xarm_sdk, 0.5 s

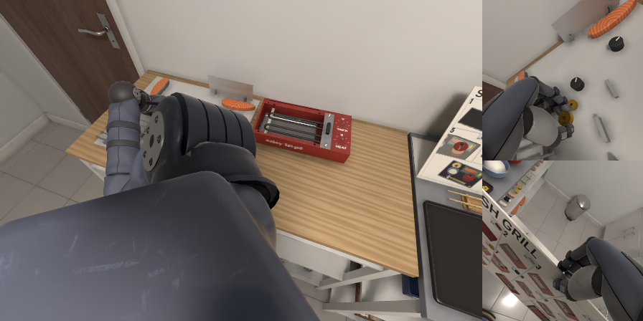R 416 -375 334, -16 14 -98, 73 -65 -21, 0, tips 15 39 124, 21 54 125, 4 50 126, -12 47 122, -27 50 109. L -14 667 84, 0 0 -100, -49 -87 0, 18, tips 15 -30 124, 24 -62 126, 6 -64 125, -10 -41 57, -22 -41 52. Base. Head 73 56. Camera 71 67 646, 17 53 -83, 95 -30 0
right.set_servo_cartesian([415.9, -375.4, 334.3, -168.1, 0.2, 48.1])
right.set_gripper_position(0)
right.move_thumb(15.2, 39.3, 124.4)
right.move_index(21.4, 54.1, 124.9)
right.move_middle(4.0, 50.3, 126.2)
right.move_ring(-12.3, 47.1, 121.6)
right.move_little(-27.5, 49.6, 108.7)
left.set_servo_cartesian([-14.3, 666.6, 83.6, 180.0, 0.2, -29.5])
left.set_gripper_position(158)
left.move_thumb(14.7, -29.8, 124.1)
left.move_index(23.7, -61.5, 125.5)
left.move_middle(6.4, -63.8, 125.4)
left.move_ring(-9.9, -41.4, 57.0)
left.move_little(-21.6, -41.2, 51.8)
base.move(0.0, 0.0, 0.0)
head.move(72.5, 56.0)

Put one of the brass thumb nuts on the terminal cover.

right.set_servo_cartesian([416.4, -375.2, 335.2, -168.0, 0.2, 48.1])
right.move_thumb(14.6, 53.6, 118.6)
right.move_index(20.2, 45.9, 122.1)
right.move_middle(5.0, 43.3, 122.2)
right.move_ring(-12.2, 45.3, 120.8)
right.move_little(-27.5, 49.5, 108.6)
left.set_servo_cartesian([108.1, 639.6, 92.3, 180.1, -0.1, -16.2])
left.set_gripper_position(24)
left.move_thumb(15.7, -43.3, 120.1)
left.move_index(22.7, -56.0, 123.5)
left.move_middle(6.4, -56.8, 122.4)
left.move_ring(-10.1, -42.6, 55.8)
left.move_little(-21.3, -41.1, 51.9)
base.move(0.0, 0.1, 0.0)
